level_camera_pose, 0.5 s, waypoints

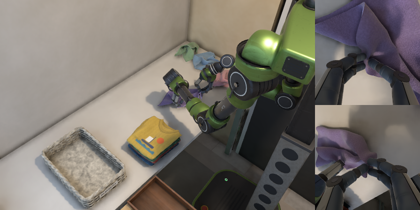R 259 1147 1236, -21 98 -1, 98 21 3, 0, tips 0 -7 142, 12 8 144, -12 7 144. L 139 1212 1201, -1 100 0, 80 0 60, 4, tips 0 10 143, 12 -11 145, -12 -11 145. Base. Camera 2050, 1 72 70, 100 -1 0
R565787559479598499598521503000t500500500i500500500m500500500 L535803550499600500580500560004t500500500i500500500m500500500 B500500500

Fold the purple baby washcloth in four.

Rt500522486i500481491m500483491 L536803551500600500580500560000t500476485i500521490m500520490
